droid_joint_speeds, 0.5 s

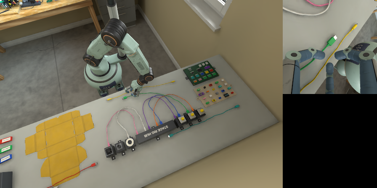R joints -46 30 122 150 -58 50, 242 150 53, -9 -59 -80, -92 -27 30, 25, tips 0 -21 133, 18 10 132, -18 10 133. Torso joints 282. Base. Camera 742 89 1019, -42 13 -90, 38 92 -4

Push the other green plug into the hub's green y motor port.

[0.19, 0.11, 0.02, 0.01, 0.14, 0.10, 0.82, 0.000, 0.000, 0.000, 0.000, 0.000, 0.000, 0.000, 0.000, 0.000, 0.000, 0.000, 0.000, 0.000]
